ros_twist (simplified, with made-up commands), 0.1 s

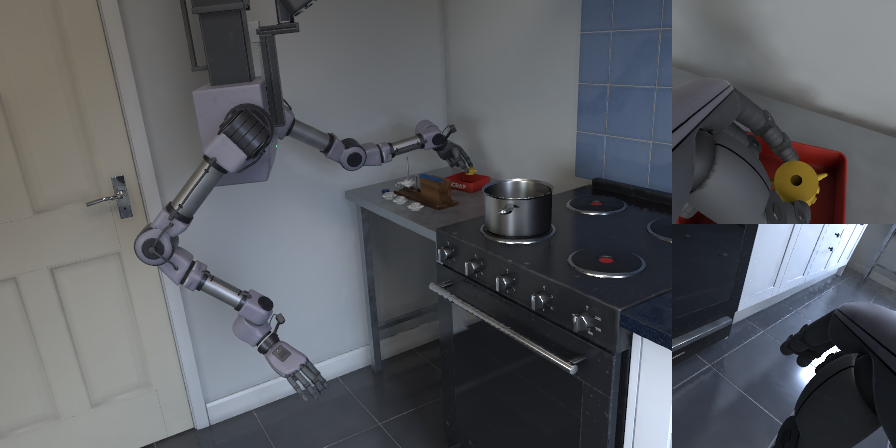R 117 -286 597, 31 9 -95, 66 -74 15, 96, tips 15 -12 123, 26 105 124, 5 106 125, -16 106 122, -40 102 103. L 744 481 929, 48 -34 -81, -44 -89 11, 17, tips 14 -24 124, 22 -67 126, 5 -45 63, -12 -42 56, -28 -39 51. Camera 246 -1554 1476, -1 94 -33, 99 -3 -10

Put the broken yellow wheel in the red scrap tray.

right_twist: {linear: {x: 0.000, y: 0.000, z: 0.000}, angular: {x: 0.00, y: 0.00, z: 0.00}}
right_gripper: {position: 0.096}
right_thumb: {thumb_x: 0.000, thumb_y: 0.000, thumb_z: 0.000}
right_index: {index_x: 0.000, index_y: 0.000, index_z: 0.000}
right_middle: {middle_x: 0.000, middle_y: 0.000, middle_z: 0.000}
right_ring: {ring_x: 0.000, ring_y: 0.000, ring_z: 0.000}
right_little: {little_x: 0.000, little_y: 0.000, little_z: 0.000}
left_twist: {linear: {x: 0.040, y: -0.005, z: -0.122}, angular: {x: -0.01, y: 0.01, z: -0.08}}
left_gripper: {position: 0.002}
left_thumb: {thumb_x: 0.000, thumb_y: 0.000, thumb_z: 0.000}
left_index: {index_x: 0.000, index_y: 0.000, index_z: 0.000}
left_middle: {middle_x: 0.000, middle_y: 0.000, middle_z: 0.000}
left_ring: {ring_x: 0.000, ring_y: 0.000, ring_z: 0.000}
left_little: {little_x: 0.000, little_y: 0.000, little_z: 0.000}
